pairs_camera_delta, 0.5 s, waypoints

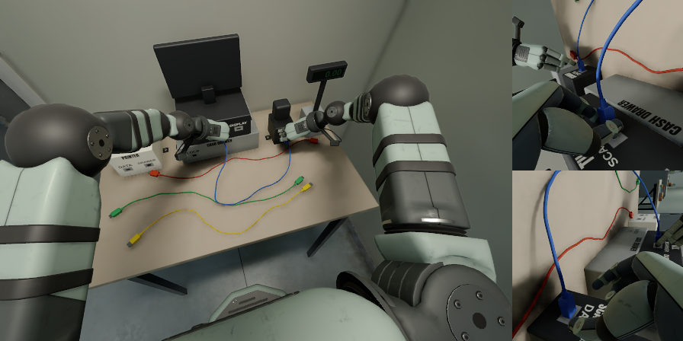R 118 -122 794, -16 1 99, -94 31 -16, 26, tips 12 13 105, 13 66 105, 6 37 62, -8 34 55. L -124 -122 721, -18 -20 96, -97 -10 -20, 0, tips 26 -35 102, 13 -53 106, 6 -38 52, -8 -36 47. Base. Head -17 56. Camera 666, 0 -56 -83

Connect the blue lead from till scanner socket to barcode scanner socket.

R: position x=-1 y=+0 z=+2 rotation rx=-0.1 ry=+0.0 rz=+0.0 grip=+1 thumb thumb_x=+0 thumb_y=-1 thumb_z=+0 index index_x=+0 index_y=+1 index_z=+0 middle middle_x=+0 middle_y=+0 middle_z=+0 ring ring_x=+0 ring_y=+0 ring_z=+0 | L: position x=+2 y=+17 z=-7 rotation rx=+1.4 ry=+1.2 rz=-10.5 grip=+2 thumb thumb_x=+0 thumb_y=+4 thumb_z=+0 index index_x=+0 index_y=-4 index_z=-1 middle middle_x=+0 middle_y=+0 middle_z=+0 ring ring_x=+0 ring_y=+0 ring_z=+0 | base forward=+0 left=+0 turn_left=+0.0 | head pan=+0.8 tilt=-0.4
